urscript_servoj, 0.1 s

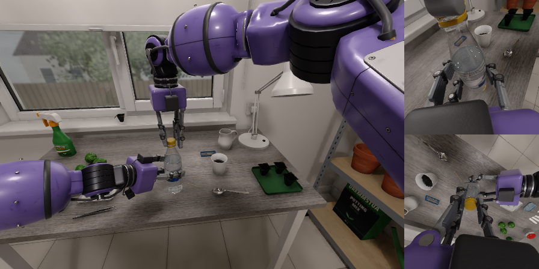R joints 151 40 -109 65 -54 82 33, 693 31 229, -1 1 -100, -26 96 1, 29. L joints 98 75 -78 109 -143 11 -133, 706 35 94, 58 -69 -43, -76 -65 0, 59. Torso joints 290. Camera 230 -11 492, 87 -11 -48, -12 -99 0
servoj([2.6280, 0.6895, -1.9093, 1.1305, -0.9471, 1.4360, 0.5744]) # right
rq_move(198) # right
servoj([1.7117, 1.3173, -1.3598, 1.9046, -2.4877, 0.1992, -2.3194]) # left
rq_move(138) # left
set_torso([0.290])

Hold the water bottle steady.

servoj([2.6716, 0.6586, -2.0051, 1.1289, -0.8778, 1.3877, 1.0340]) # right
rq_move(215) # right
servoj([1.7011, 1.3191, -1.3488, 1.9074, -2.4946, 0.1972, -2.3157]) # left
rq_move(157) # left
